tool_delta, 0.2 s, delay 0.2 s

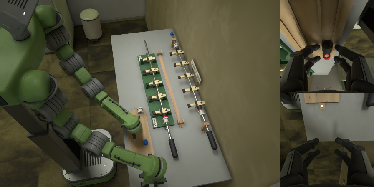R 47 1095 239, 0 100 2, 98 0 17, 41, tips 19 -29 146, 18 29 147, -18 29 146, -18 -29 146. L -74 1194 609, -10 86 49, -98 0 -19, 39, tips 19 27 146, 18 -28 147, -18 -27 147, -18 27 147. Base. Camera 1231, -1 82 57, 100 1 0

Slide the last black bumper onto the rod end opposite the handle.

R500500500500500500501t500500500i500500500m500500500r500500500 L500500500500500500471t500489498i500514497m500514497r500486497
